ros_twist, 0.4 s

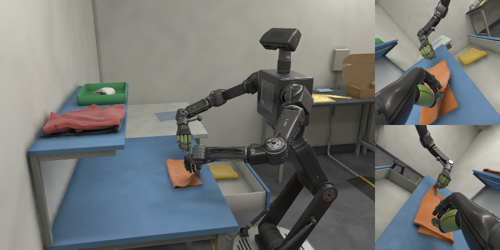R 490 -97 893, -2 40 -92, 8 92 39, 4, tips 15 37 124, 21 57 125, 4 56 125, -13 57 122, -28 59 109. L 489 161 886, -3 -30 -95, -7 95 -29, 1, tips 15 -41 123, 21 -58 125, 4 -56 124, -13 -52 121, -28 -54 109. Base. Camera 726 1529 1574, -13 -94 -31, -99 15 -1

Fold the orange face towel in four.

right_twist: {linear: {x: -0.001, y: -0.082, z: 0.040}, angular: {x: -0.21, y: -0.20, z: 0.00}}
right_gripper: {position: 0.020}
right_thumb: {thumb_x: 0.000, thumb_y: -0.016, thumb_z: 0.000}
right_index: {index_x: 0.000, index_y: 0.017, index_z: 0.000}
right_middle: {middle_x: -0.001, middle_y: 0.015, middle_z: 0.000}
right_ring: {ring_x: 0.000, ring_y: 0.017, ring_z: 0.000}
right_little: {little_x: 0.000, little_y: 0.017, little_z: 0.000}
left_twist: {linear: {x: -0.022, y: 0.011, z: -0.043}, angular: {x: 0.21, y: -0.12, z: -0.06}}
left_gripper: {position: 0.000}
left_thumb: {thumb_x: 0.000, thumb_y: 0.000, thumb_z: 0.000}
left_index: {index_x: 0.000, index_y: 0.000, index_z: 0.000}
left_middle: {middle_x: 0.000, middle_y: 0.000, middle_z: 0.000}
left_ring: {ring_x: 0.000, ring_y: 0.000, ring_z: 0.000}
left_little: {little_x: 0.000, little_y: 0.000, little_z: 0.000}
cmd_vel: {linear: {x: 0.000, y: 0.000}, angular: {z: 0.000}}
